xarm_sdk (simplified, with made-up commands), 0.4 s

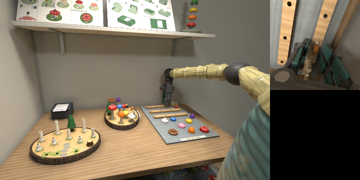R 971 -476 60, 0 0 -100, 98 -18 0, 36. Base. Camera 99 239 480, 86 -42 -29, -42 -90 4
arm.set_servo_cartesian([971.2, -475.7, 59.9, -179.8, -0.1, 79.8])
arm.set_gripper_position(274)
base.move(0.0, 0.0, 0.0)

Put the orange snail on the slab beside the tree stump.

arm.set_servo_cartesian([971.6, -476.2, 48.8, -179.8, -0.1, 79.8])
base.move(-0.1, 0.0, 0.0)
